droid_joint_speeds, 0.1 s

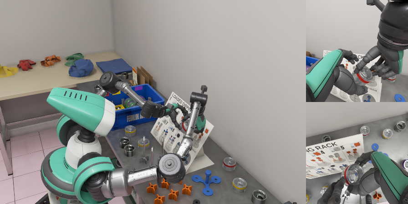R joints 121 29 -72 70 100 -100 94, 590 -65 279, -26 66 -70, 65 -41 -64, 60, tips 15 11 125, 24 85 125, 6 87 125, -10 43 56, -22 41 51. L joints 148 13 -98 100 69 -93 130, 553 -57 307, 55 -22 -80, -72 -62 -32, 74, tips 15 -2 125, 23 -91 125, 6 -91 125, -10 -40 66, -21 -39 59. Torso joints 144. Base. Camera -87 -1046 1059, 38 79 -49, 90 -43 1

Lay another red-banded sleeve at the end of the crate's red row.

[0.00, -0.01, 0.00, -0.02, 0.00, 0.00, -0.01, 0.53, 0.000, 0.000, 0.000, 0.000, 0.000, 0.000, 0.000, 0.000, 0.000, 0.000, 0.000, 0.000, 0.000, 0.000, 0.000, -0.09, 0.03, -0.08, 0.01, -0.10, 0.08, 0.02, 0.23, 0.000, 0.000, 0.000, 0.000, 0.000, 0.000, 0.000, 0.000, 0.000, 0.000, 0.000, 0.000, 0.000, 0.000, 0.000, 0.000, 0.000, 0.000, 0.00]
